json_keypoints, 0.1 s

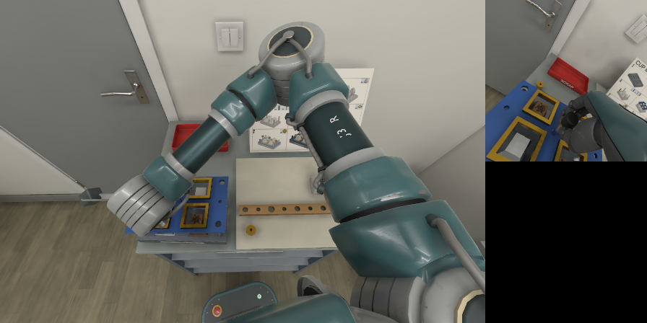R 393 87 161, 2 6 -100, 95 -30 0, 0, tips 15 44 122, 24 61 125, 6 49 121, -10 41 57, -21 40 52. Base. Head -16 55. Camera 125 -21 646, 55 -16 -82, -27 -96 0
{"arm": {"points": [390.4, 79.3, 280.6, 383.4, 89.8, 160.9, 402.5, 83.8, 160.9], "thumb": [15.5, 44.1, 121.6], "index": [24.2, 60.8, 125.0], "middle": [5.6, 48.5, 121.2], "ring": [-9.6, 40.8, 57.5], "little": [-21.3, 40.2, 52.3]}, "base": [0.0, 0.0, 0.000], "head": [-0.277, 0.959]}

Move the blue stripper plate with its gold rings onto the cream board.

{"arm": {"points": [390.4, 79.0, 311.4, 383.5, 89.2, 191.6, 402.6, 83.2, 191.7], "thumb": [25.1, 90.1, 82.2], "index": [18.2, 30.8, 109.0], "middle": [3.6, 28.6, 107.2], "ring": [-10.6, 41.8, 56.5], "little": [-20.9, 40.3, 52.1]}, "base": [-0.1, 0.0, 0.000]}
